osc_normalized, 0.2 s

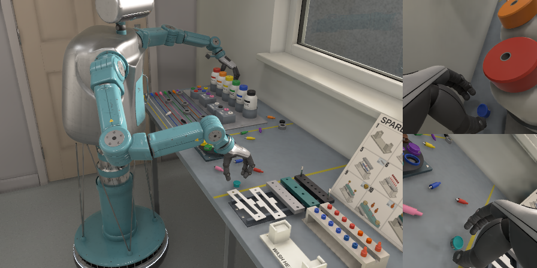R 515 -404 44, 0 -1 -100, 91 42 0, 44, tips 15 17 125, 24 76 125, 6 76 125. L 554 583 46, 0 0 -100, -94 34 0, 44, tips 15 -17 124, 24 -76 125, 7 -77 125. Base. Camera 388 -1457 725, 1 89 -45, 100 0 1

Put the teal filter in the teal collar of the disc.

[0.005, 0.007, -0.097, 0.000, 0.000, 0.000, 0.28, 0.000, 0.025, 0.000, 0.001, -0.032, 0.001, 0.000, -0.033, 0.000, 0.000, 0.000, 0.000, 0.000, 0.000, 0.000, 0.08, 0.000, 0.000, 0.000, 0.000, 0.000, 0.000, 0.000, 0.000, 0.000, 0.000, 0.000, 0.000]
